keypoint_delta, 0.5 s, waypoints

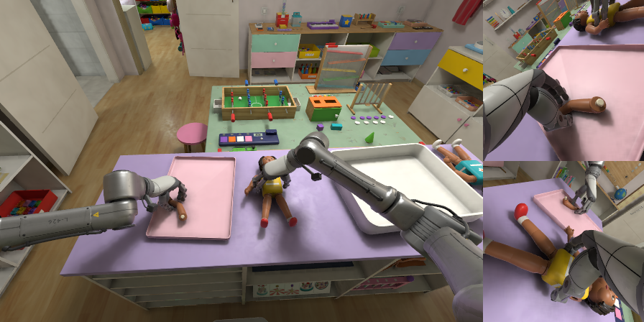R 113 621 460, 0 100 8, -100 0 -5, 86, tips 10 0 134, 25 102 135, 7 102 135, -11 45 68. L -233 630 402, 4 100 -2, -49 0 -87, 33, tips 15 -26 134, 25 -76 135, 7 -75 135, -11 -43 71. Base. Head -3 46. Camera 1390, 0 72 69, 100 0 0

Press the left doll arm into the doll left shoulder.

R500500500495500500504500501t500500500i500499500m500500500r500498503 L499500501513500518490500478t501484497i499509499m500509498r500500497 B500500500
